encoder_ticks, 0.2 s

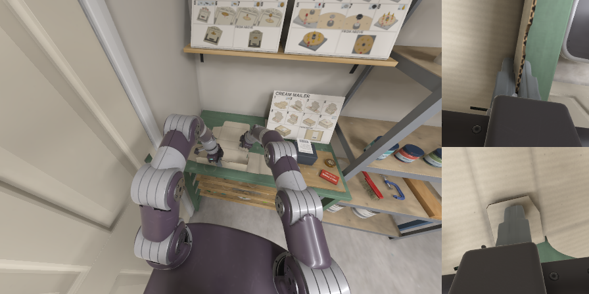R joints -16 71 3 49 21 34 -92, 673 30 26, 33 30 -89, 94 -1 35, 0. L joints 2 30 38 76 28 38 -114, 494 135 34, 3 -29 -96, -100 -1 -3, 7. Torso joints 709. Base. Camera 19 18 733, 64 15 -75, 23 -97 0
1870,2855,2080,2610,2288,2438,998,0,2066,2389,2479,2915,2372,2482,746,7,709,0,0,2048

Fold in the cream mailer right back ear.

1871,2787,2073,2644,2273,2478,1018,0,2065,2394,2479,2913,2369,2482,745,0,709,0,0,2048
